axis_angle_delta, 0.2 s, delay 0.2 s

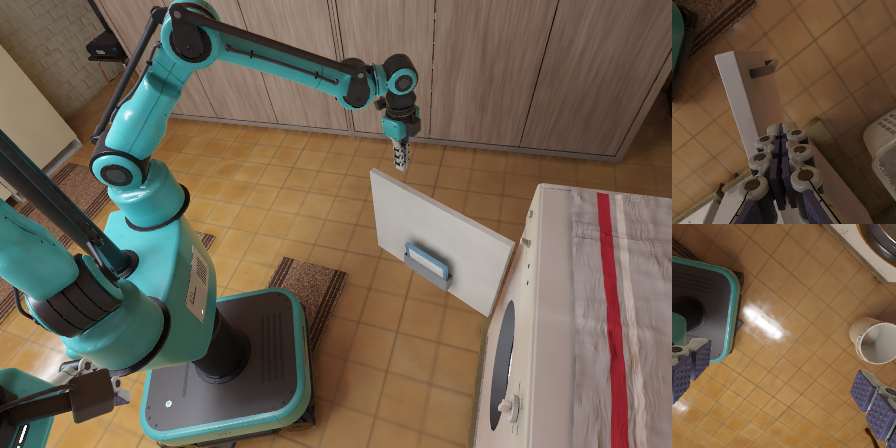R 248 -479 1104, 0 0 -100, 0 -100 0, 116. L 683 191 776, 0 0 -100, 79 62 0, 0. Camera 520 -564 1500, -4 64 -77, 98 -13 -15

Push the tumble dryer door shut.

right position: 0.0 0.0 0.0
left position: 0.1 0.9 -5.6; rotation: -0.61 0.79 0.01 2.3; gripper: 0.0
